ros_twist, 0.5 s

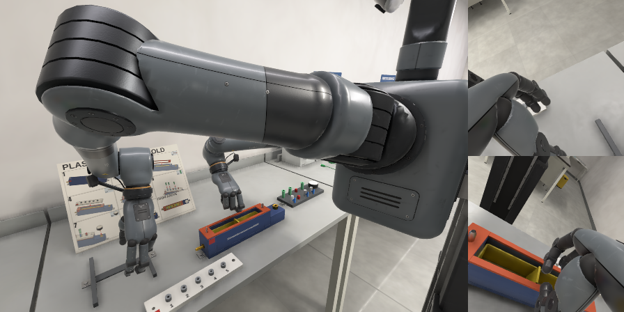R 448 104 96, -6 0 -100, -95 32 5, 5, tips 17 31 107, 25 59 109, 6 44 66, -13 41 59. L 464 438 120, 35 20 -92, 94 -9 34, 68, tips 16 -5 124, 27 -89 125, 6 -89 124, -13 -40 66. Base. Camera -14 536 491, 69 -66 -30, -70 -72 -2

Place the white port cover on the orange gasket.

right_twist: {linear: {x: 0.046, y: -0.208, z: 0.071}, angular: {x: 0.02, y: -0.38, z: 0.00}}
right_gripper: {position: 0.008}
right_thumb: {thumb_x: 0.000, thumb_y: 0.001, thumb_z: 0.002}
right_index: {index_x: 0.000, index_y: 0.000, index_z: 0.000}
right_middle: {middle_x: 0.000, middle_y: -0.001, middle_z: 0.009}
right_ring: {ring_x: 0.001, ring_y: -0.002, ring_z: 0.010}
left_twist: {linear: {x: -0.153, y: -0.187, z: -0.095}, angular: {x: -0.28, y: 0.49, z: -0.13}}
left_gripper: {position: 0.074}
left_thumb: {thumb_x: 0.000, thumb_y: 0.000, thumb_z: 0.000}
left_index: {index_x: 0.000, index_y: 0.000, index_z: 0.000}
left_middle: {middle_x: 0.000, middle_y: 0.000, middle_z: 0.000}
left_ring: {ring_x: 0.000, ring_y: 0.000, ring_z: 0.000}
cmd_vel: {linear: {x: 0.000, y: 0.000}, angular: {z: 0.000}}
